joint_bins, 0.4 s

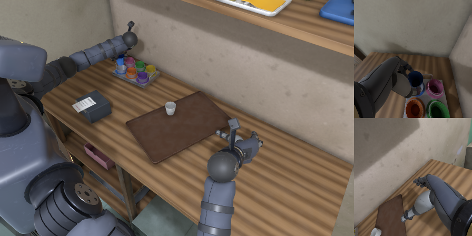R joints 33 60 -16 121 -126 61 -78, 575 -254 267, 45 76 -47, 81 -57 -14, 96, tips 15 -12 123, 21 106 124, 4 106 125, -13 107 122, -28 104 102. L joints 61 45 -46 63 15 -110 138, 602 576 118, 35 33 -88, 69 -72 0, 31, tips 15 -14 124, 15 -77 126, 6 -44 72, -10 -40 64, -21 -39 58. Torso joints 683. Base. Camera 92 -531 863, 45 53 -71, 78 -62 3

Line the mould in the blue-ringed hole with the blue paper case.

128 128 128 128 128 128 128 255 128 128 128 128 128 128 128 128 128 128 128 128 128 128 128 116 124 130 123 126 139 136 78 128 128 128 128 128 128 128 128 128 128 128 128 128 128 128 128 128 128 128
